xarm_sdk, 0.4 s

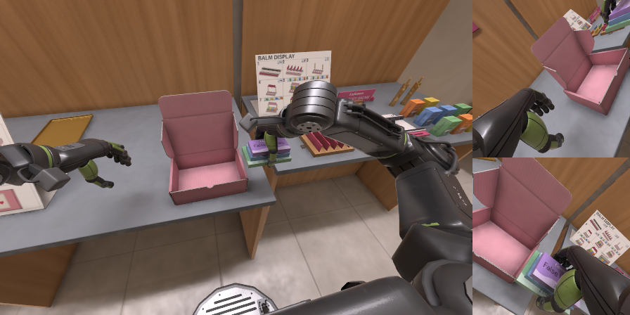R 421 -179 1025, 1 0 -100, 100 1 1, 69, tips 16 4 124, 21 89 125, 4 89 125, -12 89 122, -28 84 109. L 444 216 1019, 17 -9 -98, -85 48 -19, 50, tips 15 -14 124, 21 -79 126, 4 -80 125, -12 -79 121, -28 -82 109. Base. Camera 101 -18 1357, 68 -16 -71, -23 -97 0
right.set_servo_cartesian([421.3, -178.5, 1024.9, 179.5, -0.3, 90.6])
right.set_gripper_position(613)
right.move_thumb(15.6, 4.4, 124.2)
right.move_index(20.7, 88.6, 125.2)
right.move_middle(4.1, 88.8, 124.8)
right.move_ring(-12.3, 88.9, 121.7)
right.move_little(-27.6, 84.1, 109.5)
left.set_servo_cartesian([444.5, 215.9, 1018.5, -168.9, 0.3, -119.4])
left.set_gripper_position(445)
left.move_thumb(15.0, -14.0, 124.4)
left.move_index(20.8, -79.0, 125.6)
left.move_middle(4.0, -79.6, 125.2)
left.move_ring(-12.2, -79.5, 121.4)
left.move_little(-27.6, -81.6, 109.5)
base.move(0.0, 0.0, 0.0)

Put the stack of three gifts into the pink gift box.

right.set_servo_cartesian([405.9, -90.5, 1012.4, 179.9, -0.1, 89.7])
right.set_gripper_position(484)
right.move_thumb(15.5, 19.6, 124.3)
right.move_index(20.2, 79.6, 125.2)
right.move_middle(4.8, 83.8, 124.6)
right.move_ring(-11.8, 87.0, 121.7)
left.set_servo_cartesian([444.4, 216.4, 1018.0, -168.9, 0.2, -119.4])
left.set_gripper_position(446)
left.move_thumb(15.2, -14.9, 124.6)
left.move_index(20.8, -79.1, 125.6)
left.move_middle(4.1, -79.7, 125.3)
left.move_ring(-12.2, -79.2, 121.4)
left.move_little(-27.7, -81.2, 109.5)
base.move(0.1, 0.1, 0.0)
